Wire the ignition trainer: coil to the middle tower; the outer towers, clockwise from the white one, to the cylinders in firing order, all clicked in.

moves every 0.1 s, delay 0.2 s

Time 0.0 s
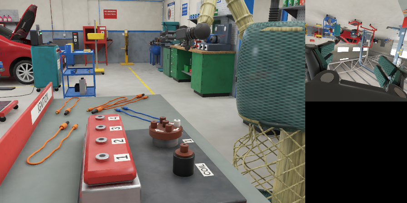C514 R523509647426517564433483427112e606418688

hold
R500498500
R500493500e500494500
R500487500e499486500
R500481499e499480499
R500477499e502479500
R500474500e505478502
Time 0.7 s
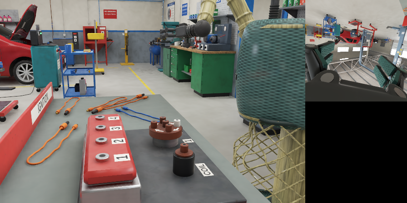C514 R522502647426517564433483427112e606413688

R501476500e503479502
R501479500e500479500
R500480499e499479500
R499479499e499479500
R500479500e499479500
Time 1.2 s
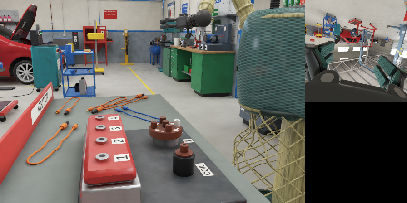C514 R523491647426517564433483427112e608401689

R500478500e500478500
R500479500e500478499
R500479499e500479500
R500479499e500480500
R500480500e500480500
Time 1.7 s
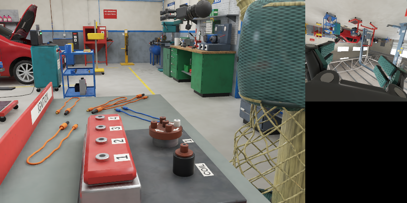C514 R523479647426517564433483427112e608389689

R500480500e499480500
R500482499e497480499
R500487499e494482497
R500493500e496489498
R500498500
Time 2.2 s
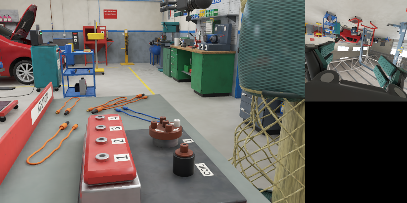C514 R523469647425517564433483427112e606379688

hold
hold
hold
hold
B501500503
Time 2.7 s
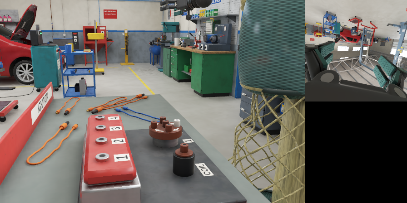C514 R523469647426517564433483427112e606378688

B502500512
B504500524
B506500535
R498500498 B508500545
R499500498 B510501555
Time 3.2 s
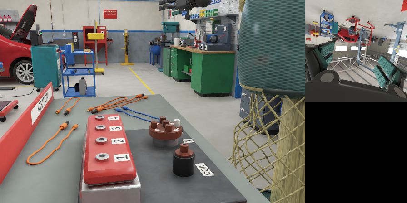C514 R517469639421517559438483423112e598378685

B512501563
B513501569
B513501574
R500499498 B514501577
R501499498 B514501577
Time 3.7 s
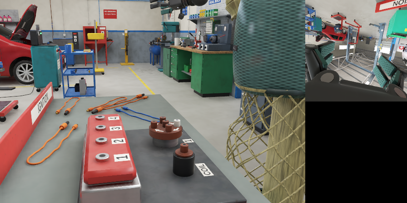C514 R502469603409517539458483411112e570378667

B514501577
B514501574
B513501570
B512501564
B510501555
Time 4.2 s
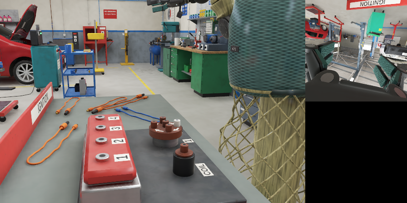C514 R497469555402517510487483402112e543378639

R501499501 B508501547
B507501536
R500499502 B505500525
B502500513
R500500502
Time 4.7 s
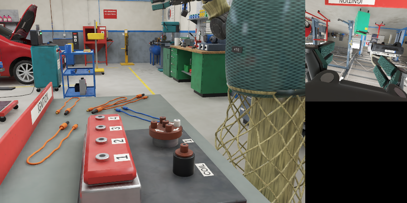C514 R499469533402517496501483401112e532378621

hold
hold
hold
hold
hold
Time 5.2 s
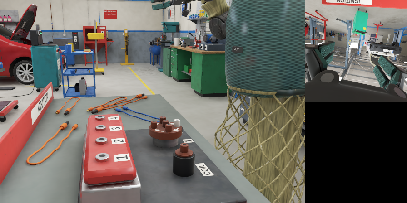C514 R499469533402517495502483401112e531378620

hold
R493508500502500499500
R485516499505500498500
R481519498509497497500
R482517499512493496500
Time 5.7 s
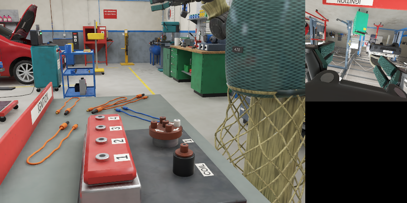C514 R495473533402520496502488401112e529379619

R485514501513490496500
R487513501513488497500
R488512500513487497500
R489512499513486497500
R489511500513486498500
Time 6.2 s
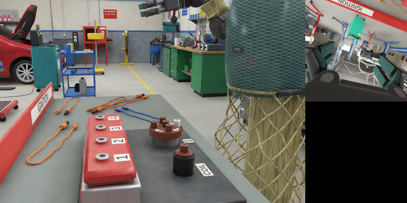C514 R487481533406529482522512403112e524383628

R490510500513486498500
R490510500512486499500
R489511500511485499500
R489513500511485499500
R489512501511485499500
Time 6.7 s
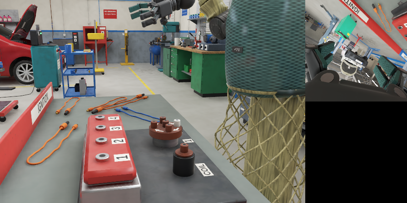C514 R481487533414537465547532418112e521386641

R489512501511485500500
R490512501511485500497
R490513501511485500500e501504518
R490513501511484501492e501503516
R491513502510484501500e500504515
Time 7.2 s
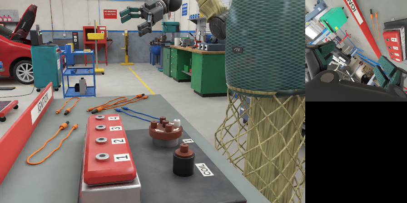C514 R475494533425545452566546440109e519390652

R491513502510485500495e501503512
R491513502511485500500e503501508
R491513502510484501495e505498504
R492512502510484501500e506494498
R493512503511485501495e508491492
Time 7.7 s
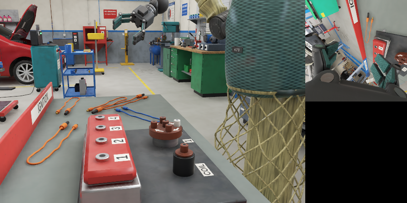C514 R470502535442556441579557476093e520391657

R492512503512486501500e509489486
R493513502512485500496e509488482
R493512502511485500500e509488479
R493512503511485500495e508489478
R494512504511485500500
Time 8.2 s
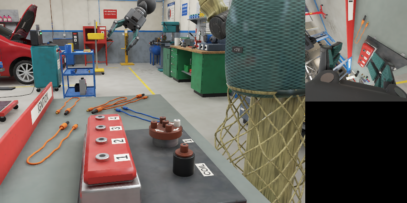C514 R466508536457567439580559508084e524386650

R494512504511485500495
R495513504510484500500
R495513504509484500496
R494512504509483499500
R494512505508483499496
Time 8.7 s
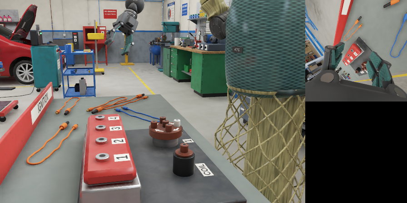C514 R462516539476579443571554545069e524384640

R496512505508483499500
R497512505508483499495
R497511504508483499500
R497511504509484499497
R497511504510484500500
